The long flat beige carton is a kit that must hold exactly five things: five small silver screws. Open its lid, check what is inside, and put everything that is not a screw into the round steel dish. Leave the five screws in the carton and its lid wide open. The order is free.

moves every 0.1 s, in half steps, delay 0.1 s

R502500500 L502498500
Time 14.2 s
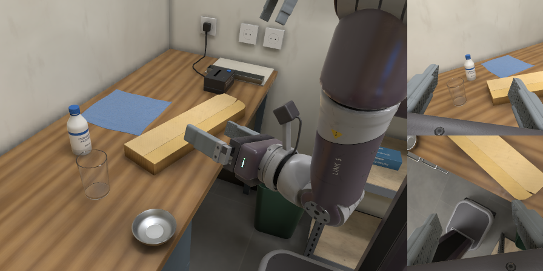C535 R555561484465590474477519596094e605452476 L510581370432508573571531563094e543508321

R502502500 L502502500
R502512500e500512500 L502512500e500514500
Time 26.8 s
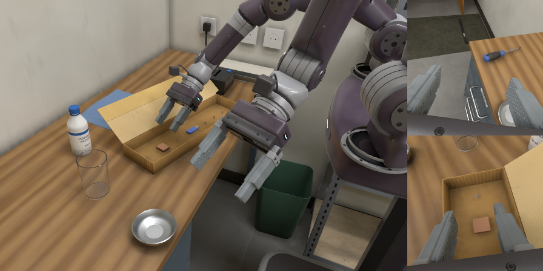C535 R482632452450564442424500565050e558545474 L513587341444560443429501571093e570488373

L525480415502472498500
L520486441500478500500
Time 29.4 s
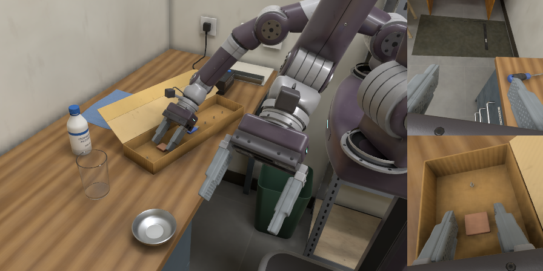C535 R480649449450564442424500565050e555561473 L518584324456562435417500556093e574486368

hold
R502498500500500500460
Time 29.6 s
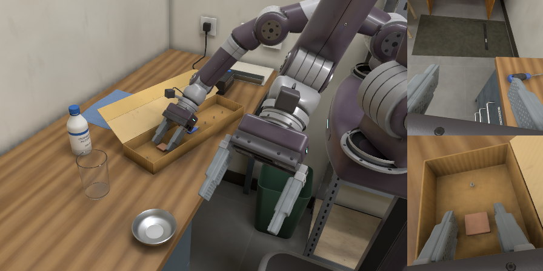C535 R480649449451564441424500565050e555562473 L518584324456562435417500556093e574486368

R502498500500500500460
R502498500500500500460
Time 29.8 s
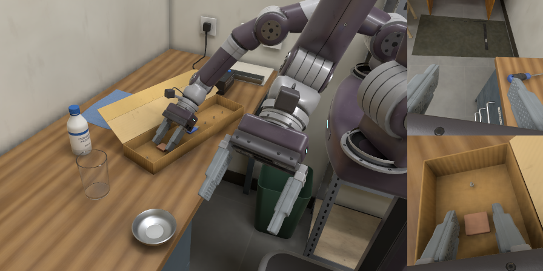C535 R480649449451564441424500565031e555562473 L518584324456562435417500556093e574486368

R502498500500500500490
R502498500500500500490
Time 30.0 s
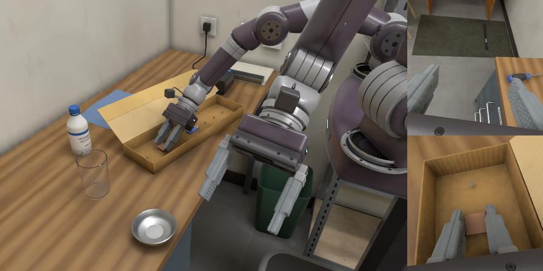C535 R480649449451564441424500565029e555562473 L518584324456562435417500556093e574486368

R502498500500500500490
R502498500500500500490
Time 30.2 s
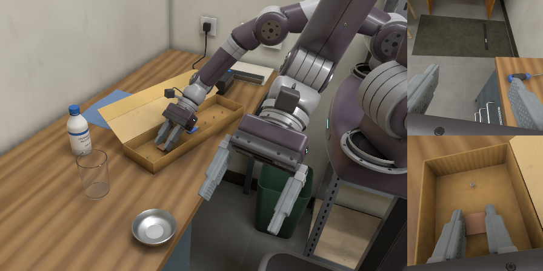C535 R480649449451564441424500565029e554562473 L518584324456562435417500556093e574486368

hold
hold
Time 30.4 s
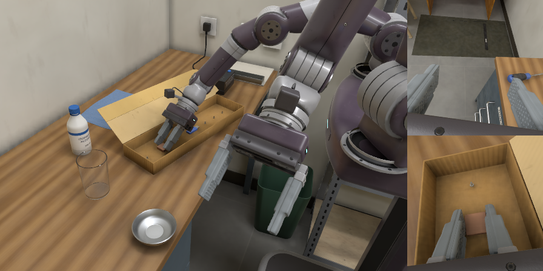C535 R480649449451565441424500565029e554562473 L518584324456562435417500556093e574486368

hold
hold
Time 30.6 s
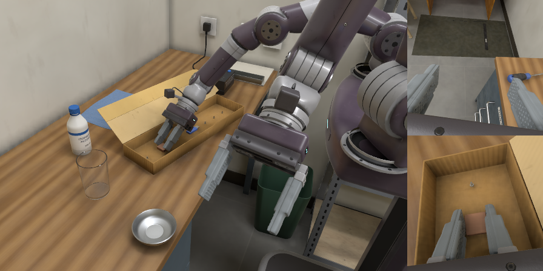C535 R480649449451565441424500565029e554562473 L518584324456562435417500556093e574486368

R502488500
R502476500
